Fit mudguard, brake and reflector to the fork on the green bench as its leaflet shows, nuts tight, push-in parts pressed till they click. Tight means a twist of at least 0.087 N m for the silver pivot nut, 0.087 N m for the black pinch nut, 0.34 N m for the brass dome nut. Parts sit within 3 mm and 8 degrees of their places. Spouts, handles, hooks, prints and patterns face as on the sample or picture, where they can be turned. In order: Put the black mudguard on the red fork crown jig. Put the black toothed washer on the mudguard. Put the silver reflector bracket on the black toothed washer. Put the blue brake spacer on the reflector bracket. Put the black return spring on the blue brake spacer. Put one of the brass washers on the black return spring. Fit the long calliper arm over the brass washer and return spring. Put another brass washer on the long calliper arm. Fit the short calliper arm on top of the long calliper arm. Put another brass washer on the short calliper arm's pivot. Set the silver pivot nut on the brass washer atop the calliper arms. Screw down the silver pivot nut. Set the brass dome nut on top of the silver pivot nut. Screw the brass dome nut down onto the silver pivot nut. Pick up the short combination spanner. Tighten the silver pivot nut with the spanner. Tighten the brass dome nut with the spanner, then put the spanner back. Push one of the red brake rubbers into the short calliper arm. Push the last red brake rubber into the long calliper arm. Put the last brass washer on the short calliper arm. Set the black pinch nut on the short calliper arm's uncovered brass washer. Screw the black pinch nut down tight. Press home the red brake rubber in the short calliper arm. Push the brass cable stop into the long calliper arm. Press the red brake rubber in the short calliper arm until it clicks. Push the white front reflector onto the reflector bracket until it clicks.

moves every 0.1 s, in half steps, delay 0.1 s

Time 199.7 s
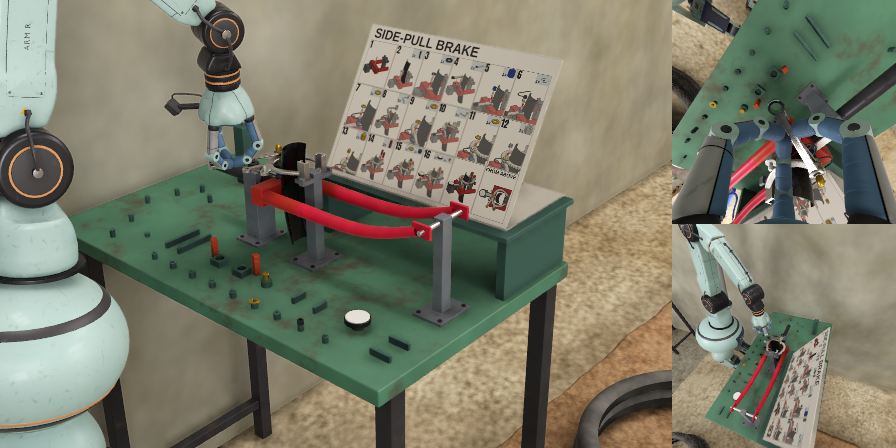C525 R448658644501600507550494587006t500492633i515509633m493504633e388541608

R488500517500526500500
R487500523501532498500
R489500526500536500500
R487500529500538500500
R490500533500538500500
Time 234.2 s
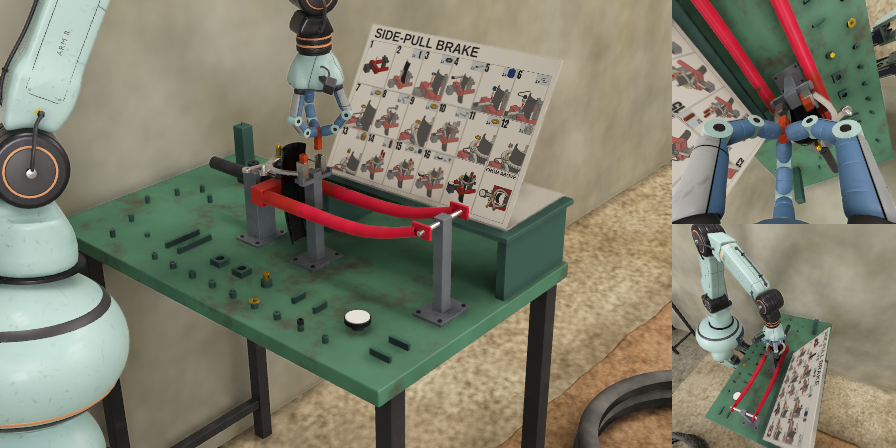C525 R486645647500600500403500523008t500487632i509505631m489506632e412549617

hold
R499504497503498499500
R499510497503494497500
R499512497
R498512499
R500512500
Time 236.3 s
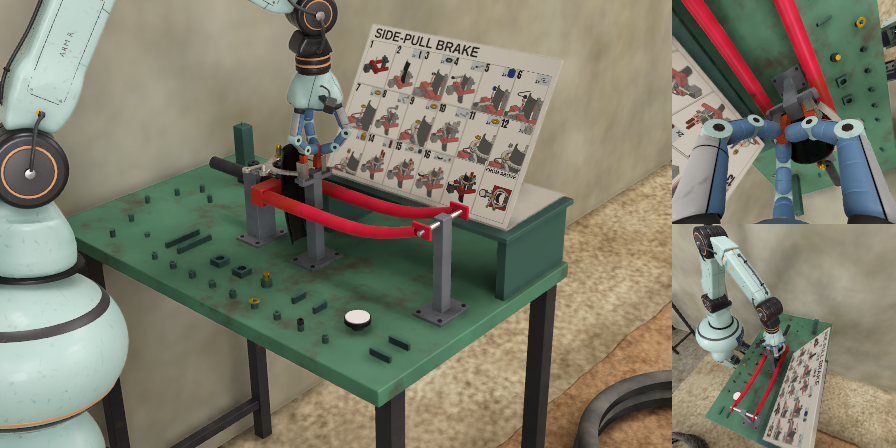C525 R486653647500600500402500520008t500487633i509505630m488506632e415551618

R502504501
R502498501
R502498501
hold
hold
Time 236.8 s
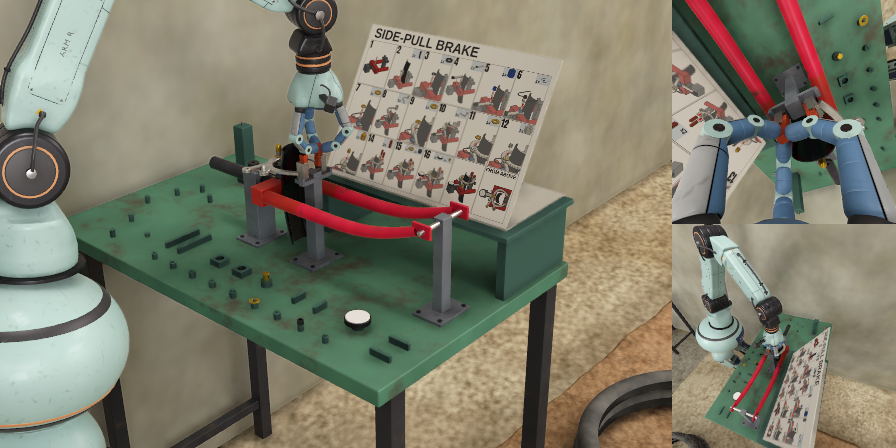C525 R486653647501600501402501520008t500487633i509505631m489506632e414550618

Rt500508495i490494493m512494492
Rt500501500i499500500m501500500
Rt500498500i502501500m498501500
Rt500496500i504502500m496502500
Rt500494499i506503500m495502499
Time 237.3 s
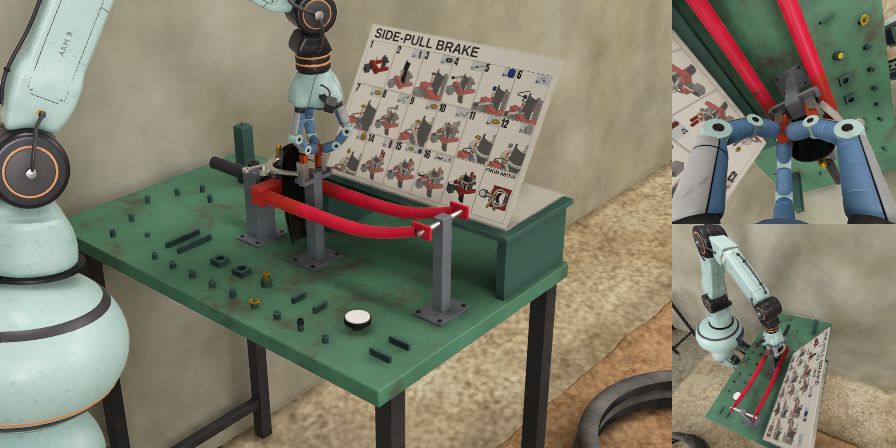C525 R486653647501600502402501520011t500486633i510506631m487507633e414550618

Ri506504501m496502500
hold
Ri503503502m499501500
R498500499500506500500i503502502
R500500500500516500500i503502502
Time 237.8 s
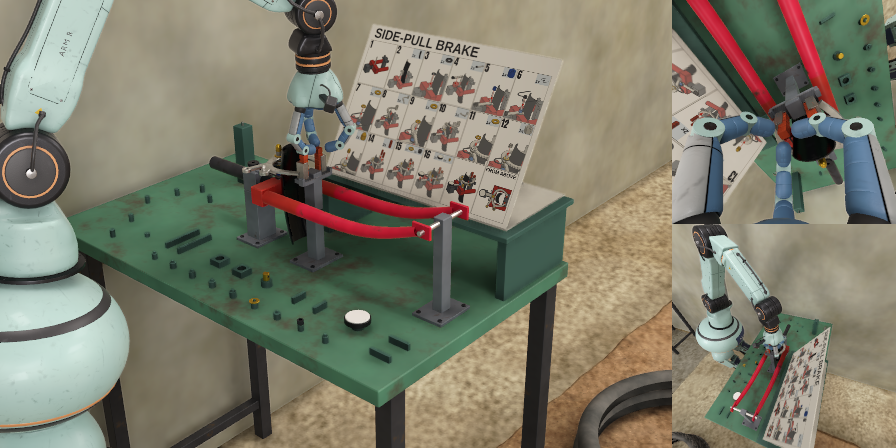C525 R486653647501600502402501521022t500480632i516509631m483509632e414550618

R499500502500534500500i503502502
R499500502499556502500t500501500
R500500500499570502500
R500500500499580502500i500501501
R500500500500580500500i499499500
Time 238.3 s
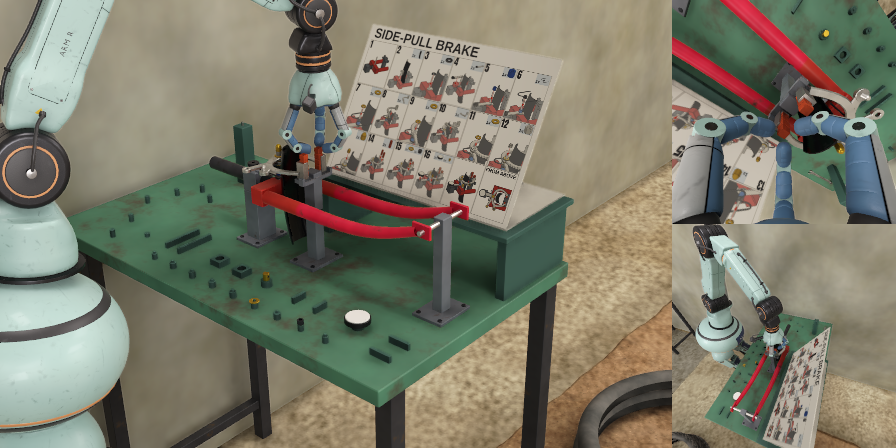C525 R486652647501600501422500563024t500481632i518511633m483510632e414550618

R500500500500574500500i498499499
R500500500499560502500
R500500500499544502500
R500500500500526500500
R500500500
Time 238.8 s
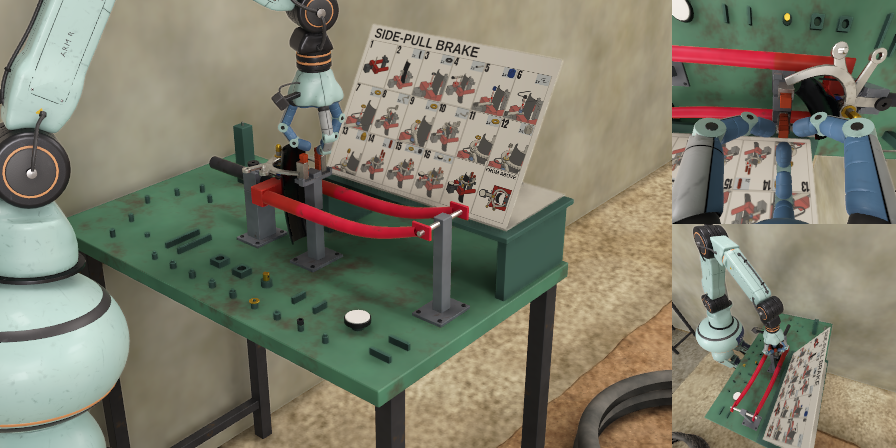C525 R486652647500600500467500594023t500481632i517510633m483510632e414551618

hold
hold
R500506500t500501500i498498499m502499499
R500510500t500506497i491495495m509495495
Rt500502499i496498498m504498498
Rt500507496i491495494m509495494
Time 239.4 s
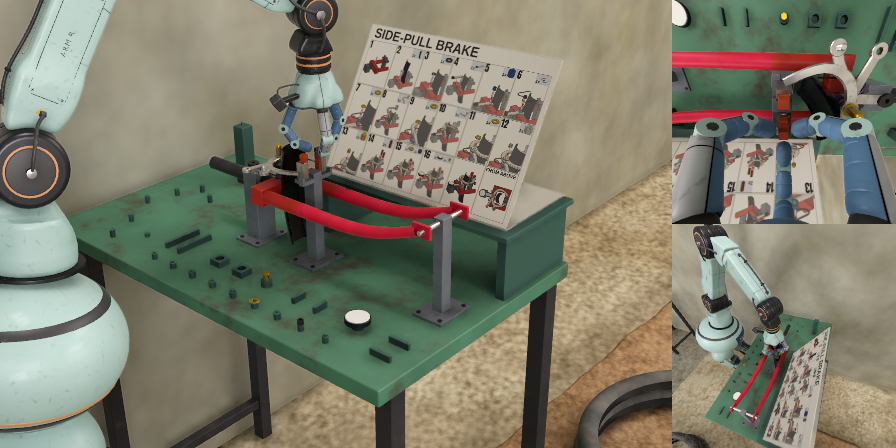C525 R486653647500600500469500595017t500483631i514508631m486508631e415551618

Rt500499501i501500501m499501502
Rt500501500i499499500m501500500
Rt500503499i495497498m504498498
Rt500509495i488494492m511493492
Rt500512491i484491486m515491487
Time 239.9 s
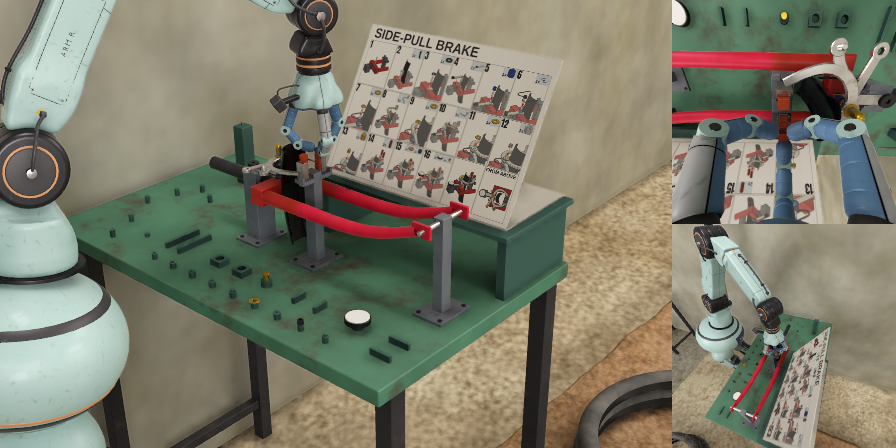C525 R486654647500600500469500595010t500486630i510506630m489506629e415551618

Rt500512492m516491487
hold
hold
R500506500
R500512500i484490485
R500516500
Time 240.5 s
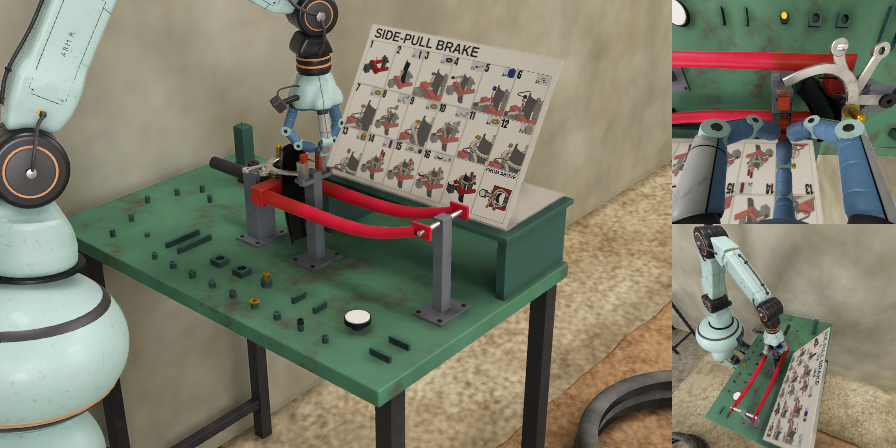C525 R486654647501600500469500595009t500487630i510506630m489506629e415551618

R503520499
hold
R502520501
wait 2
R503508499
R503498499
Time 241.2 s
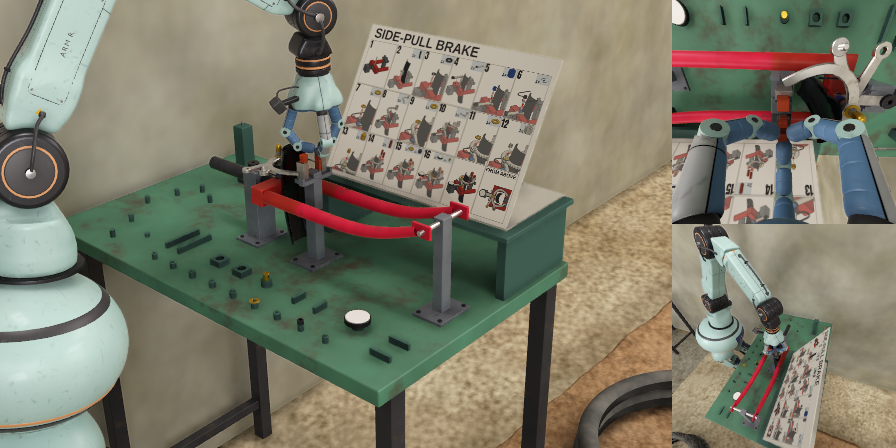C525 R486654647501600500469500595009t500486630i510506629m489506629e415551618

R503496499
hold
hold
R503496499
hold
hold
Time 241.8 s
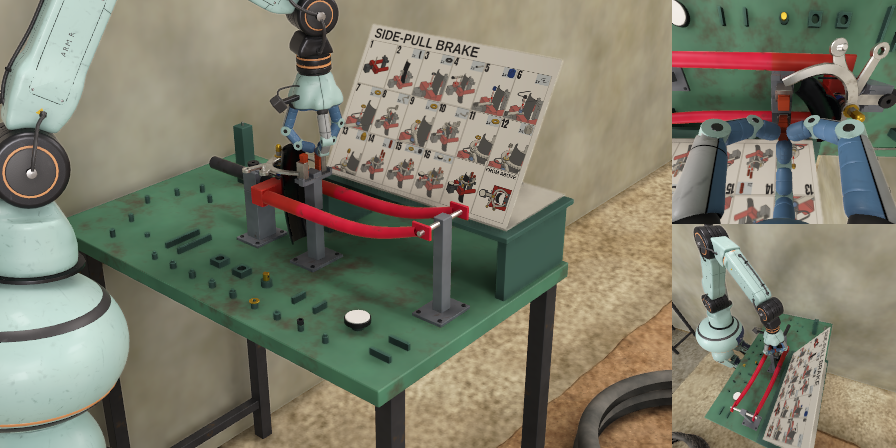C525 R486653647500600500469500595009t500487631i510506630m490506630e415551618

R500498500
hold
hold
R500504500
R500510500
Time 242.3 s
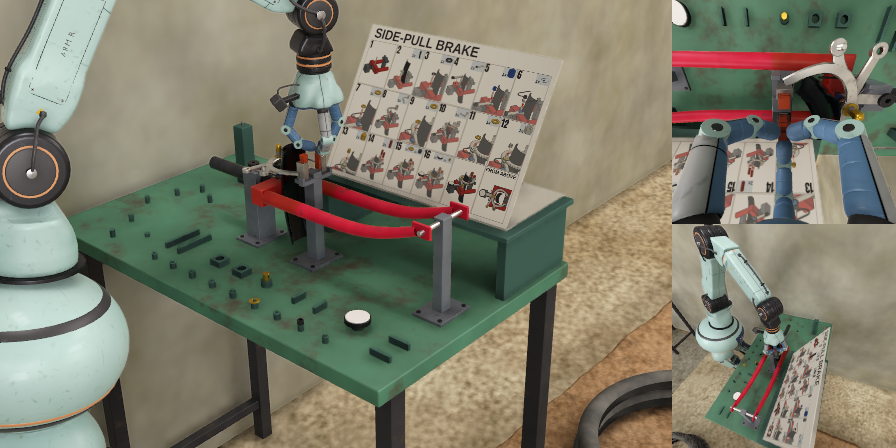C525 R486653647500600500469500595009t500487631i510506630m490506630e415551618

R500512500
R500514500
R503516499
R503520499
hold
hold
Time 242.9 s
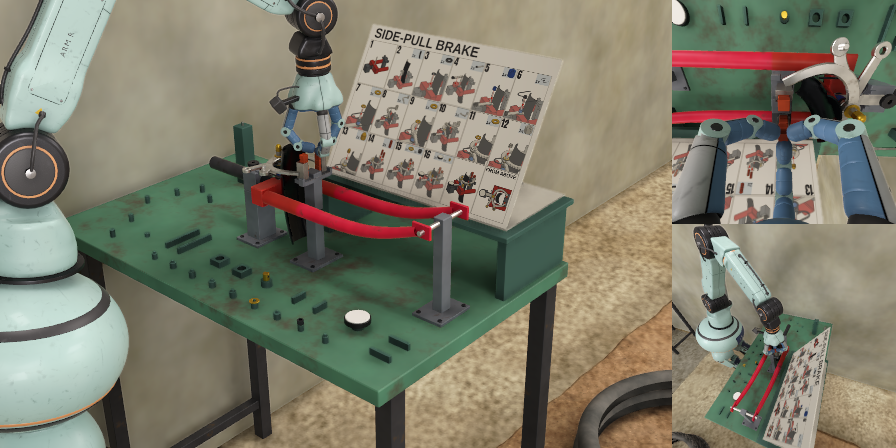C525 R486654647501600500469500595009t500487630i511506629m490506629e415551618

R500510500
R500500500
R501500498
R501500498
hold
hold
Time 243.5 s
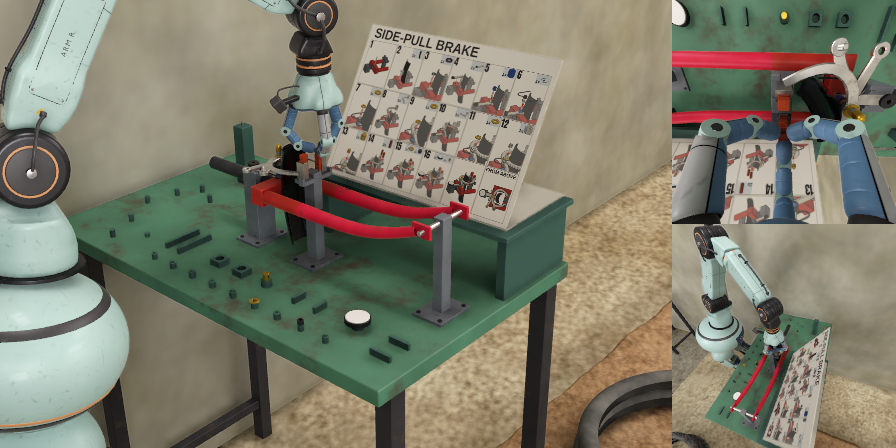C525 R486654647500600500469500595009t500487631i510506630m490506629e415551618

hold
R502498501
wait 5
R503496499
hold
hold
R500482500
R500468500
R498464499
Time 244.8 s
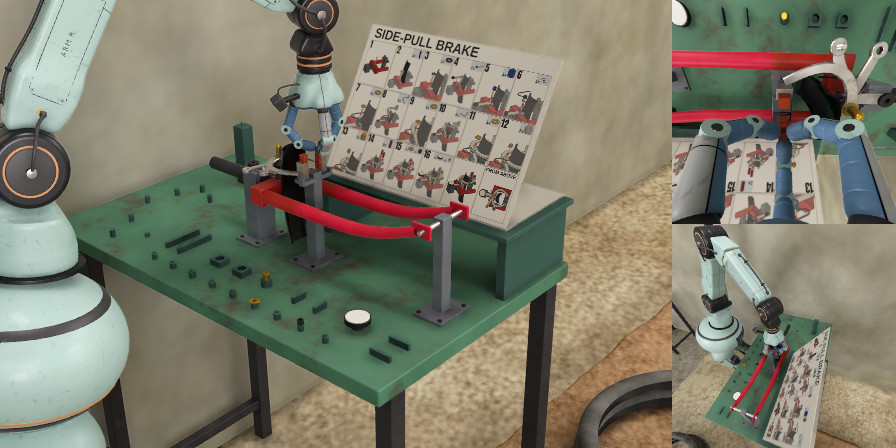C525 R486652647500600500469500595009t500487631i510506630m490506630e414550618

R500468500
R500480500
hold
hold
hold
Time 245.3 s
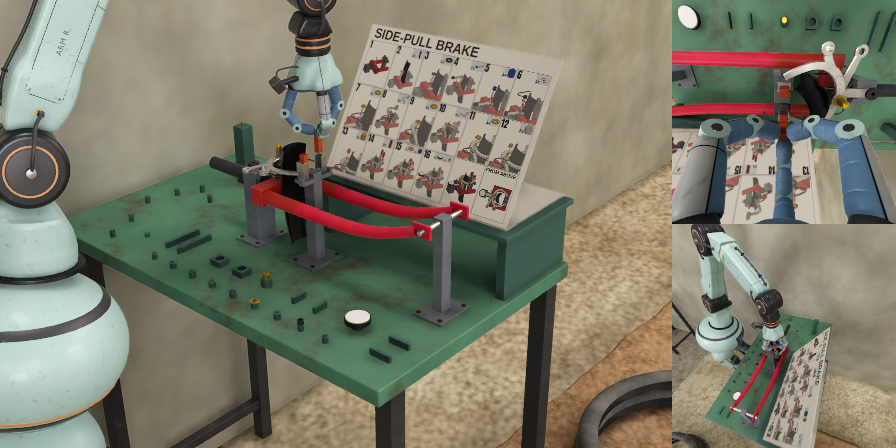C525 R486646647500600500469500595009t500487631i510506630m490506630e412549617

hold
R499504502500502500500
R501508503
R502510501
R500510500
R498512499
R500500500
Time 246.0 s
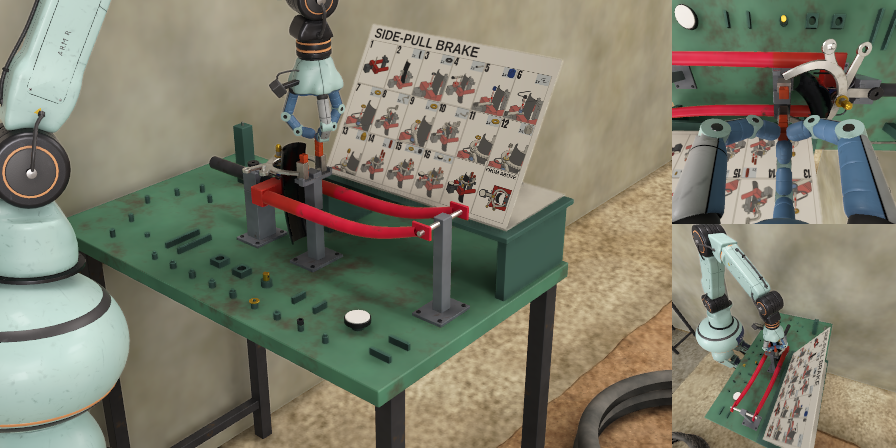C525 R486647647500600500470500595009t500487631i510506630m490506630e413550617

hold
hold
hold
hold
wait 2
R500486500
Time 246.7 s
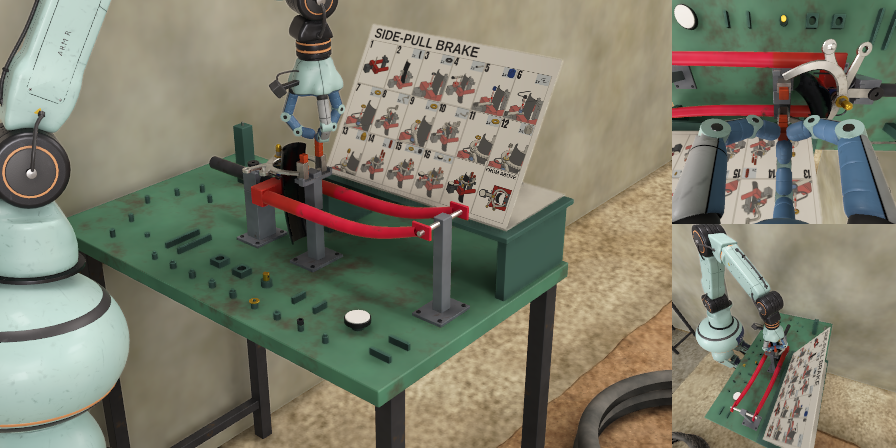C525 R486647647500600500469500595009t500487631i510506630m490506630e413550617

R500474500
R500480500
hold
R500500500
hold
hold
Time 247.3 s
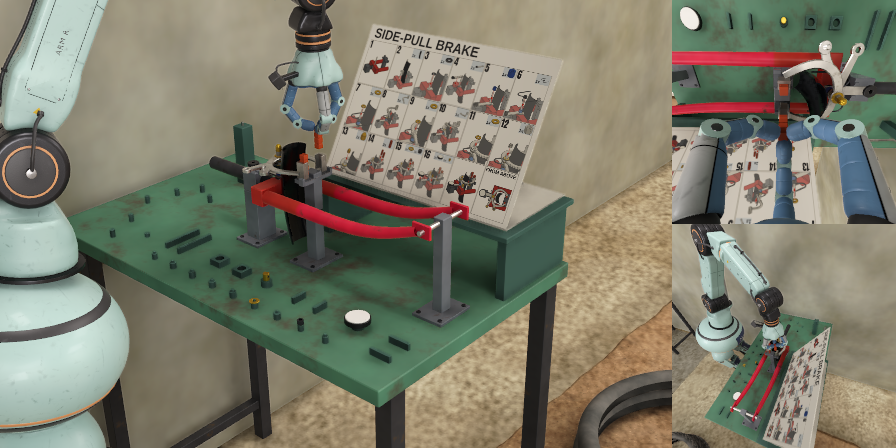C525 R486644647500600500469500595009t500487631i510506630m490506630e412549617

R500504500
R500508500499500497500
R500512500
R497512501
R499512502
R500512500
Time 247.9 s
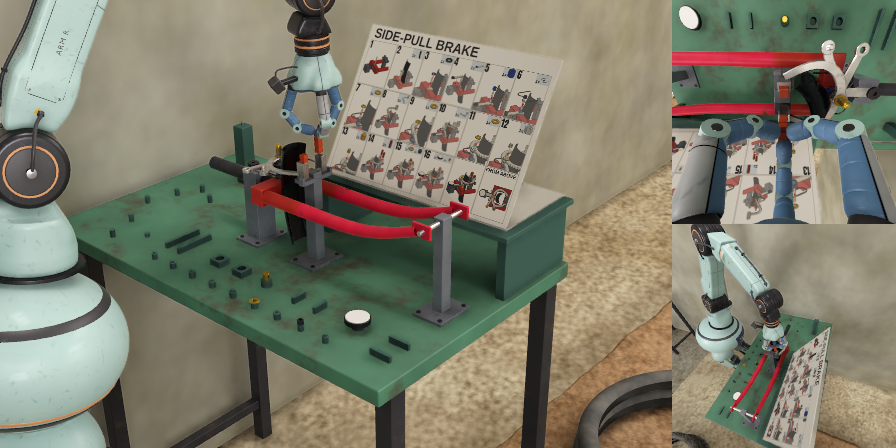C525 R486646647502600500469501595009t500487631i510506630m490506630e412549617

R500512500
R500510500
hold
hold
hold
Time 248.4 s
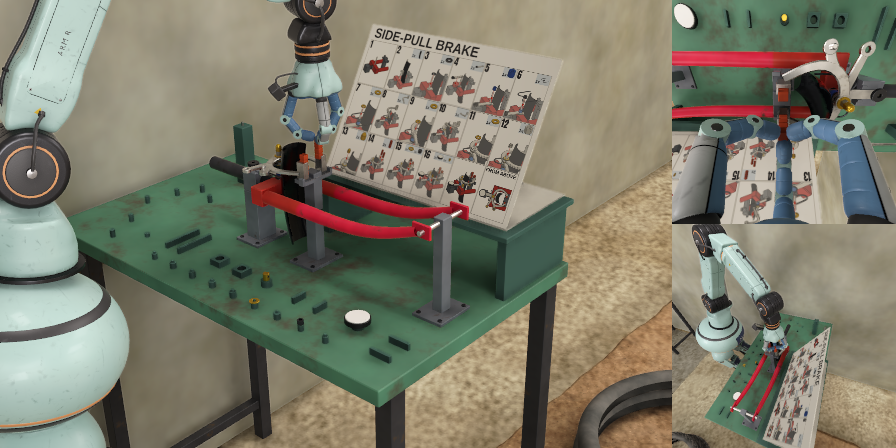C525 R486649647501600500469501595009t500487631i510506630m490506630e413550617

R500516500
R500530500
R500530500
R500522500
R500512500
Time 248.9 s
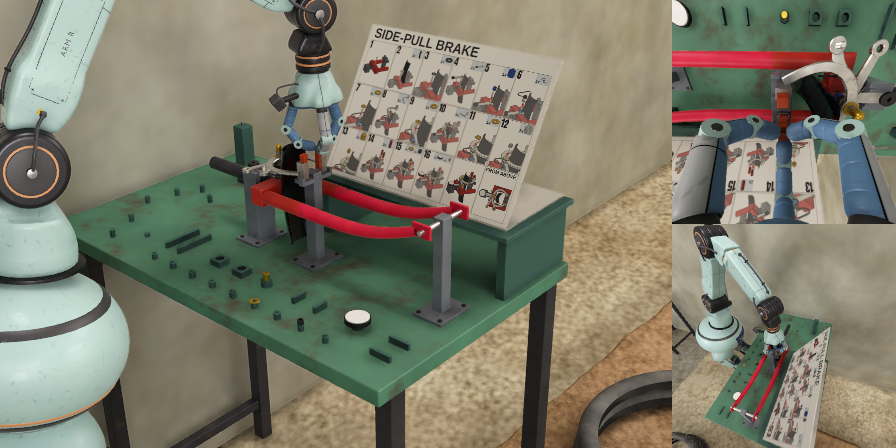C525 R486654647502600500470501595009t500487631i510506630m490506630e414550618

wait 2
R500512500
R500516500
R500520500
R500524500
R500524500
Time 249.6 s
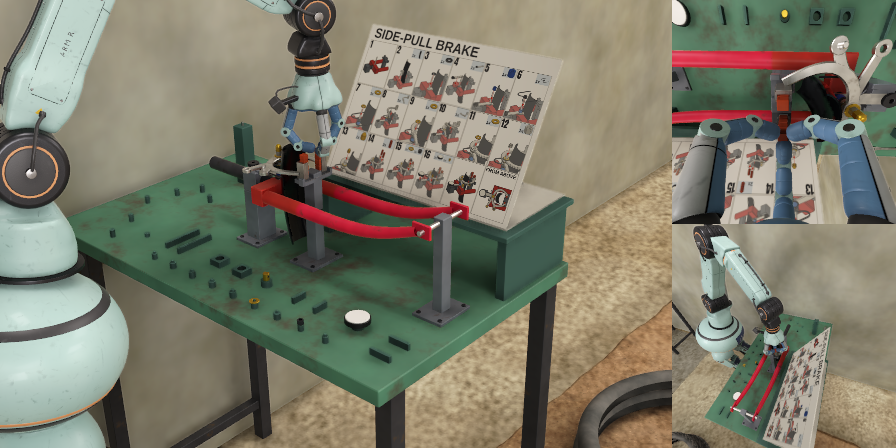C525 R486654647502600500469501595009t500486630i511506629m490506629e415551618

Ri484491487
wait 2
R500510500
R500498500
R500496500
hold
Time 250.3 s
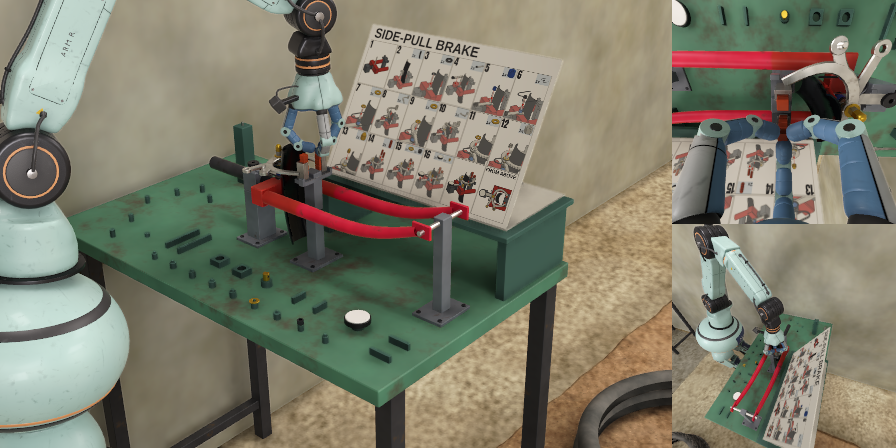C525 R486654647502600499469501595009t500486631i510506630m490506629e414551618

hold
hold
R500498500
hold
hold
hold
R500496500
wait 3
R500506500
R500510500t500512491i483490485
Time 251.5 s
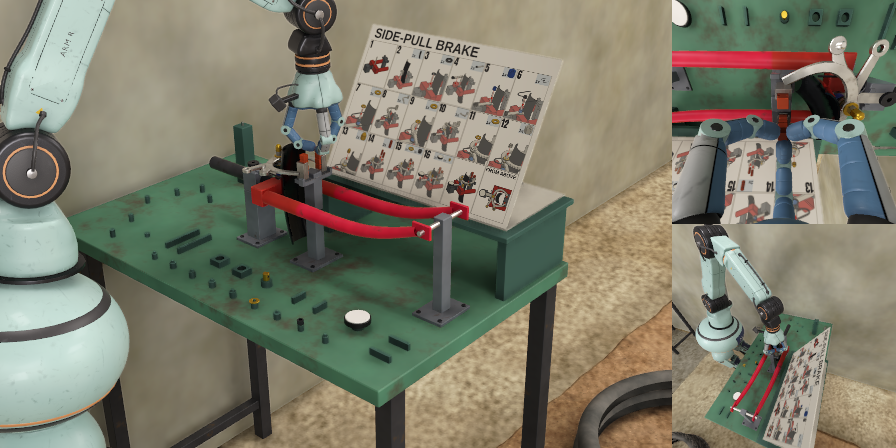C525 R486653647502600500470501595009t500486631i510506630m490506630e414551618

R500512500
R500514500
hold
hold
R500506500
R500500500
